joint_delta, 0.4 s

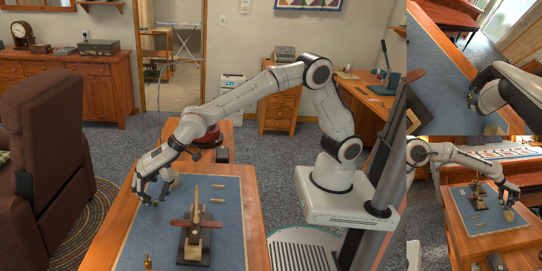R joints -22 28 88 -10 32 -5, 725 286 886, 0 0 -100, 94 35 0, 24, tips 22 45 176, 34 90 178, 9 90 177, -14 57 93, -30 56 84. Torso joints 404. Camera 497 995 1508, 9 -88 -47, -99 -11 2

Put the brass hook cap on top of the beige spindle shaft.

R501505510506480506494t500500500i500499500m500498500r500500501l500500501
